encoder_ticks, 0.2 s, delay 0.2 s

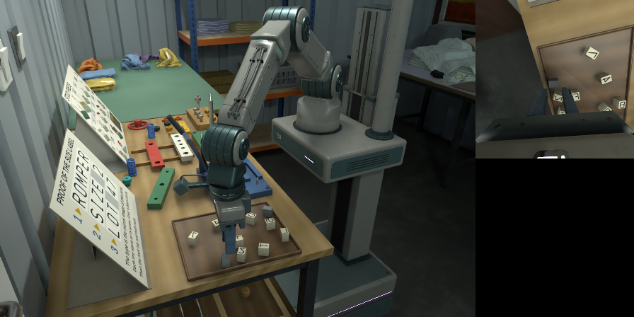R joints -38 53 4 69 -4 57 54, 551 414 63, 0 0 -100, -19 -98 0, 29. Torso joints 479. Base. Camera 760 981 569, -34 -82 -46, -92 39 -1
1615,2656,2091,2839,2006,2701,2657,29,479,0,0,2048

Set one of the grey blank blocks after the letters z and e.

1612,2671,2084,2830,2008,2687,2675,29,479,0,0,2048
